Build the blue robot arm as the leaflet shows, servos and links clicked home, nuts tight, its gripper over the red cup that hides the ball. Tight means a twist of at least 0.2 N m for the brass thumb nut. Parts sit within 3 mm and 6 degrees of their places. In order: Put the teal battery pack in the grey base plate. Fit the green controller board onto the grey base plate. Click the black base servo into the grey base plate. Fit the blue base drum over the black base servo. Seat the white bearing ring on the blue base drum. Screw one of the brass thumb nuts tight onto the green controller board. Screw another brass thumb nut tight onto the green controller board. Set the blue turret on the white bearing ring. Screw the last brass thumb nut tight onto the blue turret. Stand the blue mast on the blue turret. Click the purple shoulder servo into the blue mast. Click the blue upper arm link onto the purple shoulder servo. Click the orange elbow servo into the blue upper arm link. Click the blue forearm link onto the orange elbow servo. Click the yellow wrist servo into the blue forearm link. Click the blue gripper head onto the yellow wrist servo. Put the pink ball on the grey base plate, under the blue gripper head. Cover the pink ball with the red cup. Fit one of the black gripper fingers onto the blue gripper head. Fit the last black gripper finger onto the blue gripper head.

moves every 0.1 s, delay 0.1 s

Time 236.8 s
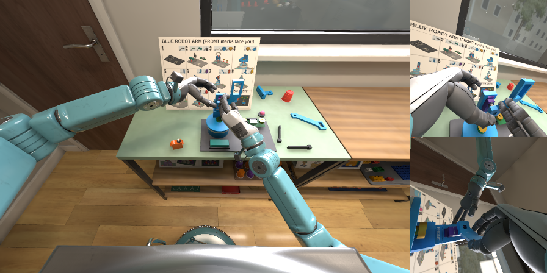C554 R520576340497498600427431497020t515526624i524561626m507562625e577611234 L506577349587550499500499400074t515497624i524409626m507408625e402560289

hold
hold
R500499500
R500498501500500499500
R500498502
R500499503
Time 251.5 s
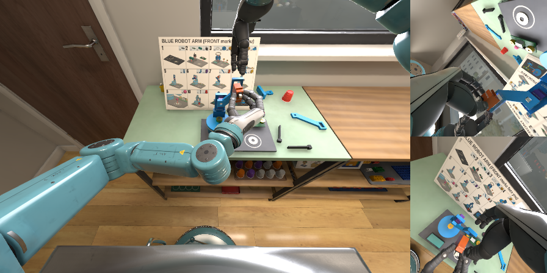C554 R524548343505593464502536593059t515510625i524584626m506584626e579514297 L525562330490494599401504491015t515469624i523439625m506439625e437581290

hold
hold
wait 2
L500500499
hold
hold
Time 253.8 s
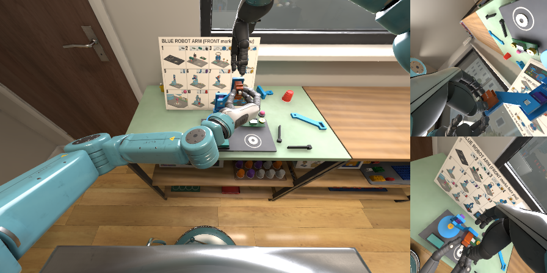C554 R524548343505593464502536593059t515510625i524584626m506584626e579514297 L525563335503500600400504503015t514469624i523439625m506439625e430577291

hold
hold
R501503499 L499500503t503477492i499512496m500512495
R502506497500500501500 L499500507499500500500t504470488i498515494m500515493
R502508496499501501500 L500500509t504469487
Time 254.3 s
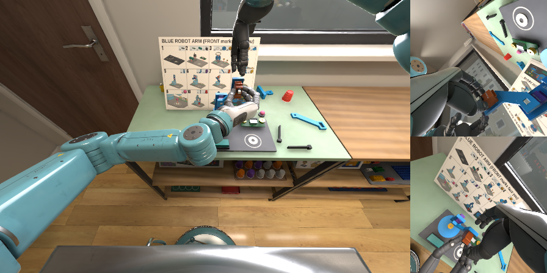C554 R524549342505593464502536593059t515510625i524584626m506584626e580515297 L525562336504500600400504504014t515469624i524440625m507439625e429577292

R502507496499501501500 L500500509499501500500t504468486i497516493m498516492
R502506496499500501500 L500501508
R501505496 L500501506
R500504496 L501500505
R499503496 L500500507
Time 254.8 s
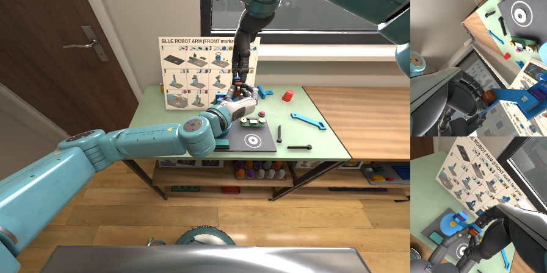C554 R525552340503593463502537593059t515510625i524585626m506584625e582517297 L525563340505501600400504505014t514468624i522440625m505439625e428575292

R500502494 L500500508
R500503493 L499500510
R499505492i500496500 L499500512
R499506491m500494500 L499500514
R499506491i500491500m500491500 L499501514t505467486i499515495
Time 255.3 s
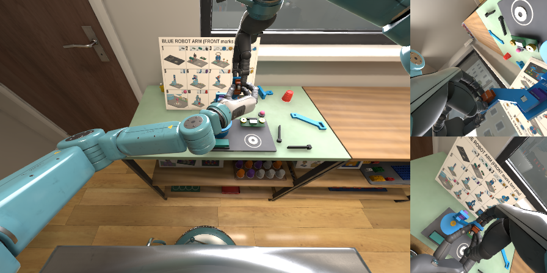C554 R525552338503594465502535594068t515510625i524592625m506593625e584517297 L526562341506501600400505506014t514468624i522440624m505440624e428575293

R499507492i499488500m500488500 L498501515
R498507492i499485500m500485500
R498507493i499483500m500483500
R498506496i499482500m500481499 L497501511e497494502
R498504500i499480500m500480499 L497501508
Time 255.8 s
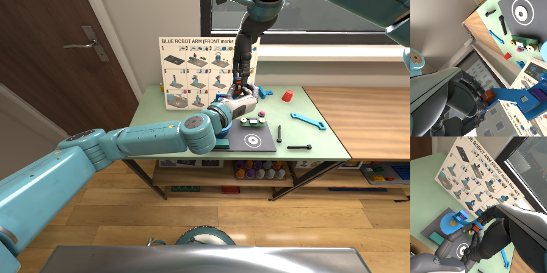C554 R525552338503594466503534594066t515510625i524591625m506592625e585517297 L526563341506501600400505506014t514468624i524440625m505440624e428575293

R498503502i499481499m500480498 L497500505
R499501503i500483499m500482498 L498500502
R499499504 L498500500
R500497504 L499500499
R500494503i499494499m500493498 L499500498
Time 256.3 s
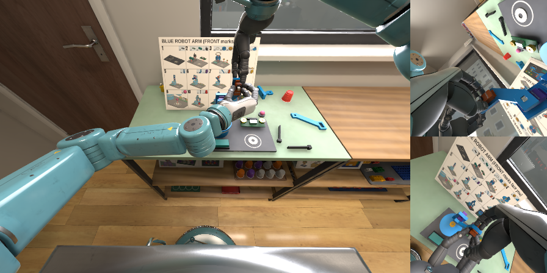C554 R525552341503593463502537593049t515510625i524574624m507575624e582517297 L525563339505501600400504505014t514468624i524440625m505440625e428575292

R500493502i499501500m500498499 L500500497
Ri500510501m500506501
Ri501511502m500511502 L500500498
R500500500i501508501m500510502
hold
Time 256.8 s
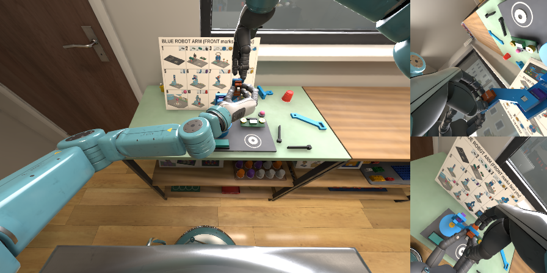C554 R525550341503593462502537593057t515510625i524583626m507582625e581516297 L525563339505501600400504505014t515468624i524439625m505440625e428575292

R500499500t500501500i500500499m500501500 Lt503475491i498512496m501512495
R500495500i500499500 Lt501491498i499504499m500504499
R500489500500501500500 Lt500501500i500499500m499500500
R500483500 Li500499500m499499500
R502481501 L500500497t500501500i500498500m500498500
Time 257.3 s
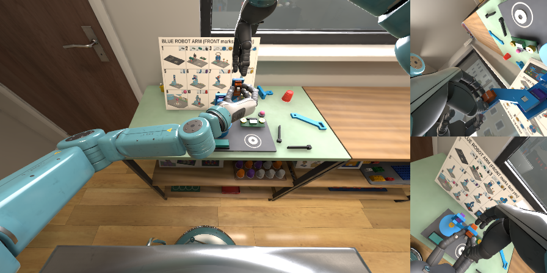C554 R525546342503593462503537593057t515511625i524583626m507583625e580514297 L525563338505501600400504505018t514471625i524438626m504438626e428575292

R510490504501500500500 L500500492t500501499i500498499m500498499
R520504508502501499500 L499500486t500505499i500495499m500495499
R533521514503503499500 L499501481t500507500i500492500m501493500
R543534518504505499500e533518493 L498502477499500500500
R549539519505506499500e536519490 L495504478497500499500
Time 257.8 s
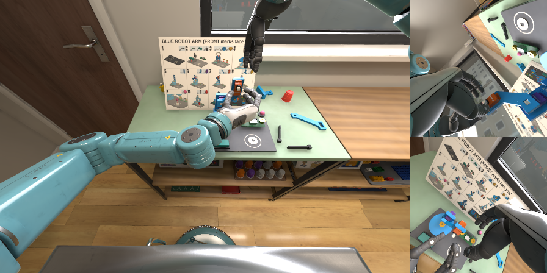C554 R538551347502594466507534594057t515511625i524583626m507583625e589518295 L524563330506501600400504505031t514477624i524430625m505431625e428578291

R551538519505507499500 L491504483494499497500t501501500m501498500
R550537518505508499500 L482504494487499495500t501500500m501499500
R550538517506509499500 L474503505480499492500
R550538515507510499500 L468499514475498490500
R550538512507511499500 L464494518472497488500e467482500
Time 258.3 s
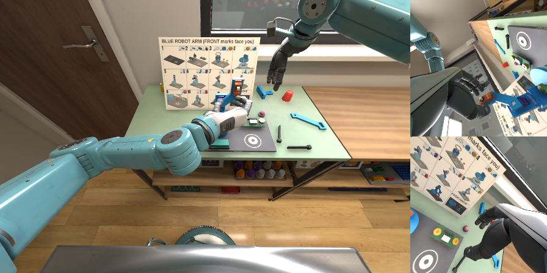C554 R564571357499597476522524595057t515511625i524583626m507583625e605529289 L514565329505528596401517501033t515477624i523429625m506429625e420578288

R551538510507511499500 L463491518471498487500
R552538507507512500500 L462490515471498487500
R553538505508512499500e522515480 L463492512472498487500
R554537503509512498500 L465493510474498487500
R555535502509512498500 L465496508476499487500
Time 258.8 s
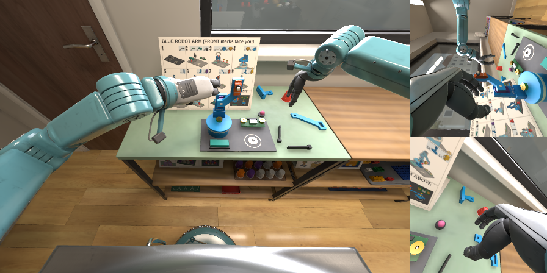C554 R592592361497599490542511590057t515511625i524583626m507583625e617538279 L494563335514569571408536483033t515477624i523429625m506429625e401568285

R556532501508512498500 L464498507477499486500
R552527501507511497500 L460501506476499486500
R545522500506510496500 L457503506475499485500
R530517500505506497500 L457502505477499485500
R516514500503503498500e502502497 L461499504480500487500
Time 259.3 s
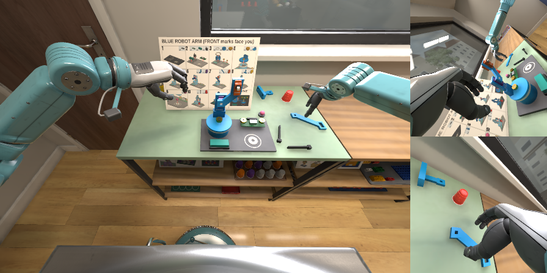C554 R617605362501600502558498582057t515511625i524583626m507583625e622545271 L474563337535586537420548464033t515477624i523429625m506429625e385563273

R506513500 L472496503485500491500
R502511500 L483495502490500494500
R500507500 L493496501
hold
hold
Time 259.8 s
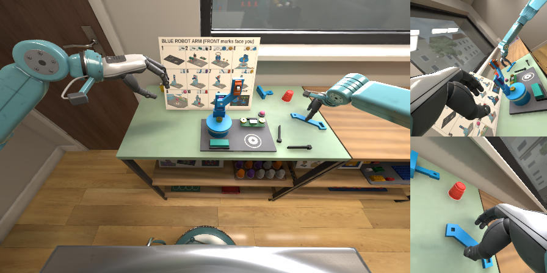C554 R618609362502600503558497581057t515511625i524583626m507583625e622545272 L466561337543587524425549456033t515477624i523429625m506429625e382561269

hold
R500501498
R500503496
R500505496
R500507498
R501510500
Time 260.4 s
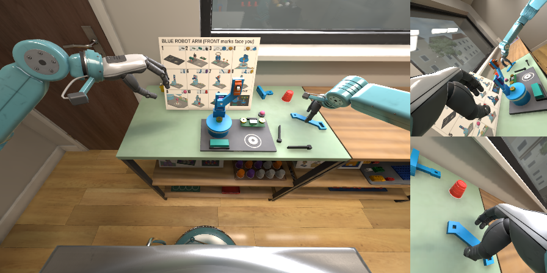C554 R618611361502600503558497581057t515511625i524583626m507583625e622546271 L466561337543587524425549456033t515477624i523429625m506429625e382561270

R500512500
R500510500
R500507500
hold
R500502500
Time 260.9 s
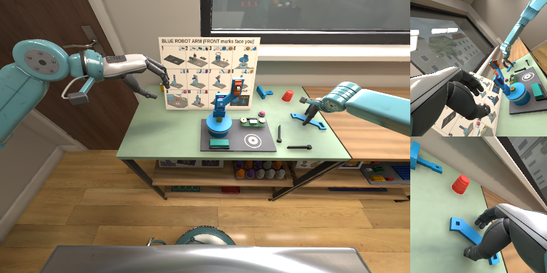C554 R618615361502600502558497581057t515511625i524583626m507583625e622548271 L466561337543587524425549456033t515477624i523429625m506429625e382561270

L500500500
hold
Rt500502500i500497500m500497500
Rt500504500i500495500m500495500
Ri500495500m500495500
Rt500504500i500495500m500495500
Rt500504500i500494500m500495500
Rt501504500i500494500m500495500
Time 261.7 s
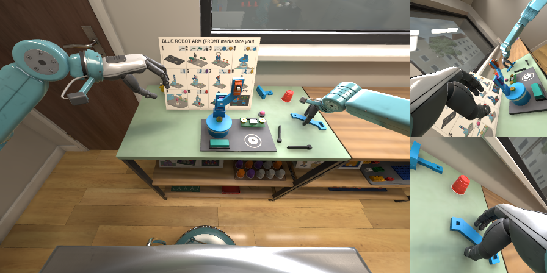C554 R618615361502600502558497581049t515512625i524576626m507576625e622548271 L466561337543587524425549456033t515477624i523429625m506429625e382561270

Rt501500500i500494500m500495500
Ri500494500m500495500
Ri500494500m500495500
Ri500494500m500495500
Ri500494500m500495500
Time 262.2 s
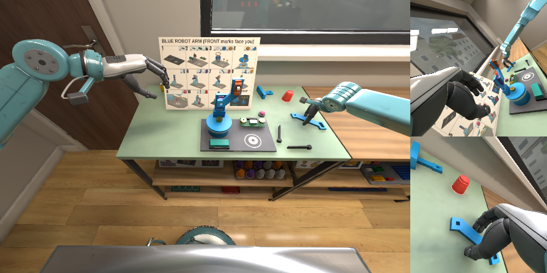C554 R618615361502600502558497581040t515512625i524566626m506568625e622548271 L466561337543587524425549456033t515477624i523429625m506429625e382561270

Ri500494500m500495500
Ri500493500m500495500
Ri500493500m500495500
Ri500493500m500495500
Ri500493499m500495500
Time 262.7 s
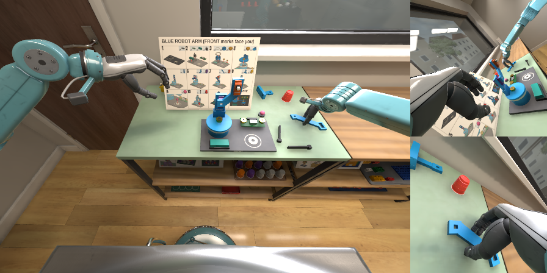C554 R618615361502600502558497581032t515512625i524557626m506560625e622548271 L466561337543587524425549456033t515477624i523429625m506429625e382561270

Rm500495500
Rm500494500
Rm500494500
Rt500510500i499498500m500498499
Rt501518498i498494498m499496497
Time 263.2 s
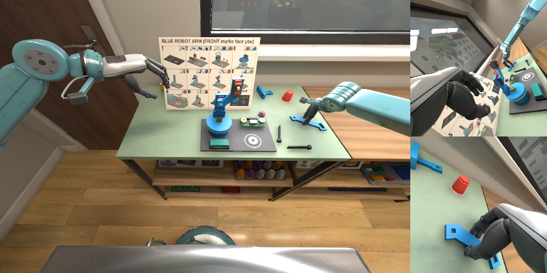C554 R618615361502600502558497581024t515512625i524551625m507552626e622548271 L466561337543587524425549456033t515477624i523429625m506429625e382561270

Rt502524496i497491497m499494496
Rt502522496i497490496m499492495
Rt502523496i497488495m499490495
hold
Ri496488495
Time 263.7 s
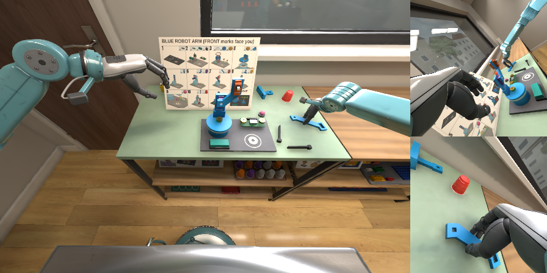C554 R618615361502600502558497581020t515516625i525550626m505552625e622548271 L466561337543587524425549456033t515477624i523429625m506429625e382561270

hold
R500501500 L501500500500500499500t500503500i500497500m500497500
R500497500 L503501500498499498500t500509500i500491500m500491500
R500491500 L506501500497498496500t500514500i500486500m500486500
R500482500 L511502501494496493500t500517500i500484500m500483500
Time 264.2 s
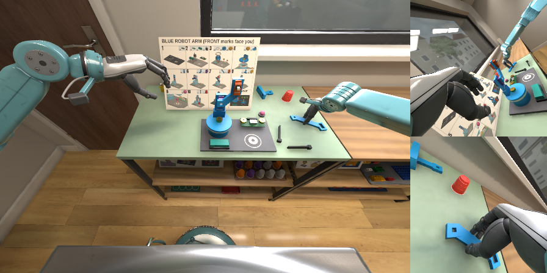C554 R618615361502600502558497581020t515516625i524550626m505552625e622547271 L467561337545587523426550455045t515483624i524423625m506423625e382562270

R497477499501500500500 L516502501491493489500i500488500
R488476498506499499500 L521503502489491486500i500494500
R476476497512497497500 L524503502488491485500
R460476493520494496500t501523495m500492496 L524503502488491484500
R447477489526493496500e509502484 L523503502487491484500
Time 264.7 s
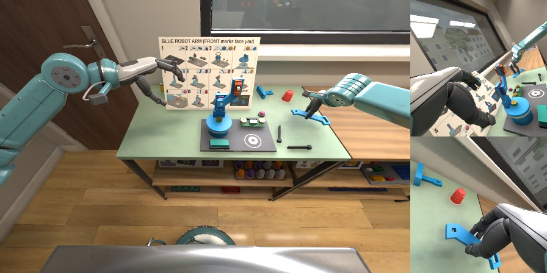C554 R611602360505599515556485582020t515516625i524550626m505552625e626545266 L477562338561578515446555436074t515498624i524409625m507409625e386568271

R442476484530492498500e506505487 L522502502487491485500
R442476481531492500500e503510491 L522502503488492486500
R444477476531494502500e500515496 L521501504488493486500
R446479472531495505500e495520503 L520500504487493486500
R447480469531496507500e490525509 L519500504486494486500
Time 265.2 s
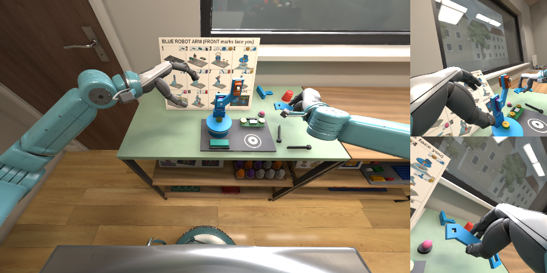C554 R582589352501576565546442567020t514516624i524550626m505552625e627551262 L489563339578562509470549418074t515498624i524409625m507409625e395578274

R447481467531498508500e482531517 L520499504485494486500
R447482466531501508500e471538525 L520498505483494486500
R447482465531503509500e461548526 L520497505482494486500
R447483466530504509500e451559519 L521497505480495485500
R449482469528506508500t502523496i496487495e445563509 L521496505479495485500
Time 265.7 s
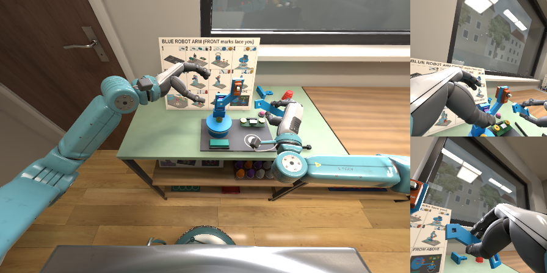C554 R554576335493529595556422528020t514516624i524550626m505552625e610573273 L501561341591541502490526404074t515498624i524409625m507409625e409587276

R457483477524507506500e447554501 L520497504481496487500
R466486487518506504500e456539498 L519497503484496489500
R480491502511504501500e472523497 L520500502490497493500
R492495514505502500500e486511497 L520502500496499497500
R498498517e494505497 L517503499
